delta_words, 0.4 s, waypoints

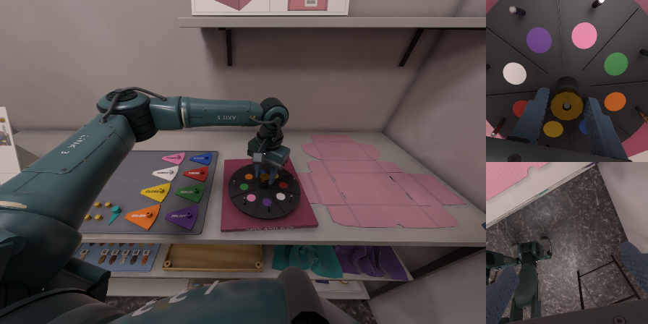R 471 251 118, 0 100 0, 96 0 -27, 110. L 70 367 366, 0 100 -1, -79 0 62, 39. Base. Head 16 40. Camera 1303, 0 64 77, 100 0 0

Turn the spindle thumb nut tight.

R right 0 L up 1 ccw 53 B500500500
